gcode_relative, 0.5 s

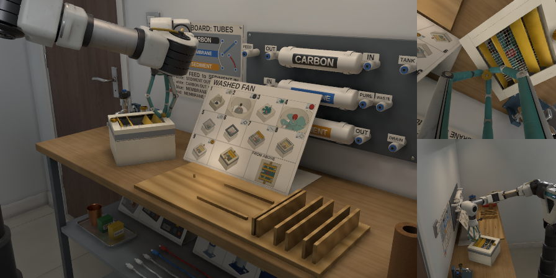R 599 -236 137, 0 0 -100, 31 95 0, 19, tips 0 -15 198, 17 4 199, -9 12 198. Base. Camera -600 -951 513, 86 39 -32, 41 -91 -1

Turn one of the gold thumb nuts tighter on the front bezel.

G91 G1 X0.0 Y0.0 Z0.0 A0.0 B0.0 C-2.3 S28.7
M100 (thumb) 1.0 0.3 -0.3
M100 (index) -0.3 -0.6 -0.9
M100 (middle) 5.0 8.1 -0.2
